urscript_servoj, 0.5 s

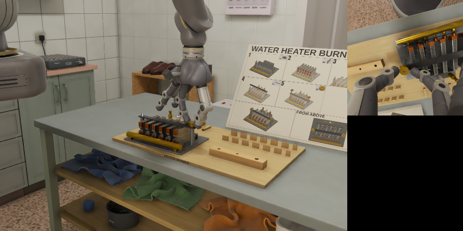R joints 43 45 41 112 -58 47 -76, 554 -87 97, 0 0 -100, -1 100 0, 26, tips 0 -26 176, 30 125 157, 0 23 178, -30 125 157. Torso joints 838. Base. Camera -45 -833 389, 56 78 -28, 81 -58 1
servoj([0.7525, 0.7886, 0.7129, 1.9562, -1.0193, 0.8167, -1.3317])
rq_move(212)
set_thumb([0.000, -0.026, 0.176])
set_index([0.030, 0.125, 0.157])
set_middle([0.000, 0.023, 0.178])
set_ring([-0.030, 0.125, 0.157])
set_torso([0.838])
set_base([0.000, 0.000, 0.0000])

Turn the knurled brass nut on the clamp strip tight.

servoj([0.7627, 0.7954, 0.7265, 1.9560, -1.0360, 0.8245, -1.4372])
rq_move(225)
set_thumb([0.000, -0.022, 0.176])
set_index([0.030, 0.123, 0.159])
set_middle([0.000, 0.017, 0.178])
set_ring([-0.030, 0.123, 0.158])
set_base([0.000, 0.000, -0.0001])
